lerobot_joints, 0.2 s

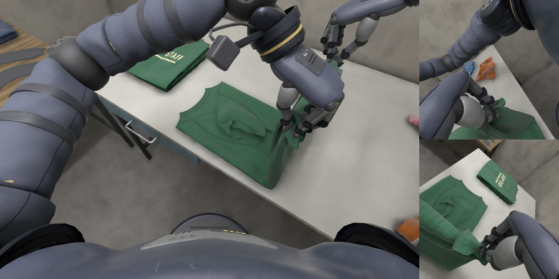R joints 69 60 -38 103 96 -95 -15, 491 -286 1062, -5 -8 -100, 56 83 -9, 0, tips 16 34 124, 21 49 125, 2 50 126, -13 47 122, -28 49 110. L joints 84 5 -66 104 109 -71 -25, 294 -155 1063, -10 -14 -98, 54 82 -17, 2, tips 16 -33 125, 22 -49 125, 6 -51 126, -13 -47 122, -28 -49 110. Torso joints 636. Base. Head 0 60. Camera 117 -1 1330, 50 0 -87, 0 -100 0
{"right_j1.pos": 69.1, "right_j2.pos": 59.7, "right_j3.pos": -37.7, "right_j4.pos": 103.1, "right_j5.pos": 96.1, "right_j6.pos": -94.7, "right_j7.pos": -15.3, "right_grip.pos": 0, "right_thumb_x.pos": 15.6, "right_thumb_y.pos": 34.4, "right_thumb_z.pos": 124.3, "right_index_x.pos": 21.3, "right_index_y.pos": 49.4, "right_index_z.pos": 125.4, "right_middle_x.pos": 2.3, "right_middle_y.pos": 49.7, "right_middle_z.pos": 125.8, "right_ring_x.pos": -12.6, "right_ring_y.pos": 47.5, "right_ring_z.pos": 122.0, "right_little_x.pos": -27.7, "right_little_y.pos": 48.7, "right_little_z.pos": 109.5, "left_j1.pos": 84.2, "left_j2.pos": 4.8, "left_j3.pos": -66.2, "left_j4.pos": 103.8, "left_j5.pos": 109.4, "left_j6.pos": -71.1, "left_j7.pos": -24.8, "left_grip.pos": 3, "left_thumb_x.pos": 15.5, "left_thumb_y.pos": -32.7, "left_thumb_z.pos": 125.5, "left_index_x.pos": 21.7, "left_index_y.pos": -49.4, "left_index_z.pos": 125.4, "left_middle_x.pos": 5.8, "left_middle_y.pos": -50.9, "left_middle_z.pos": 126.3, "left_ring_x.pos": -13.1, "left_ring_y.pos": -47.3, "left_ring_z.pos": 121.8, "left_little_x.pos": -27.9, "left_little_y.pos": -49.1, "left_little_z.pos": 109.6, "t1.pos": 636.0, "forward.pos": 0.0, "left.pos": 0.0, "turn_left.pos": 0.0, "pan.pos": -0.1, "tilt.pos": 60.1}

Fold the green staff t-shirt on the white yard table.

{"right_j1.pos": 68.8, "right_j2.pos": 60.5, "right_j3.pos": -37.4, "right_j4.pos": 103.5, "right_j5.pos": 96.3, "right_j6.pos": -94.7, "right_j7.pos": -15.3, "right_grip.pos": 0, "right_thumb_x.pos": 18.8, "right_thumb_y.pos": 66.4, "right_thumb_z.pos": 109.7, "right_index_x.pos": 18.7, "right_index_y.pos": 31.0, "right_index_z.pos": 116.3, "right_middle_x.pos": 4.6, "right_middle_y.pos": 40.4, "right_middle_z.pos": 120.5, "right_ring_x.pos": -12.6, "right_ring_y.pos": 47.4, "right_ring_z.pos": 122.0, "right_little_x.pos": -27.5, "right_little_y.pos": 49.2, "right_little_z.pos": 109.1, "left_j1.pos": 84.2, "left_j2.pos": 4.3, "left_j3.pos": -66.2, "left_j4.pos": 103.4, "left_j5.pos": 109.4, "left_j6.pos": -71.2, "left_j7.pos": -25.0, "left_grip.pos": 0, "left_thumb_x.pos": 19.0, "left_thumb_y.pos": -69.0, "left_thumb_z.pos": 108.5, "left_index_x.pos": 18.5, "left_index_y.pos": -29.8, "left_index_z.pos": 116.2, "left_middle_x.pos": 5.1, "left_middle_y.pos": -40.4, "left_middle_z.pos": 120.7, "left_ring_x.pos": -12.9, "left_ring_y.pos": -47.1, "left_ring_z.pos": 121.3, "left_little_x.pos": -27.8, "left_little_y.pos": -49.5, "left_little_z.pos": 109.5, "t1.pos": 636.2, "forward.pos": 0.0, "left.pos": 0.0, "turn_left.pos": 0.2, "pan.pos": -0.1, "tilt.pos": 60.0}
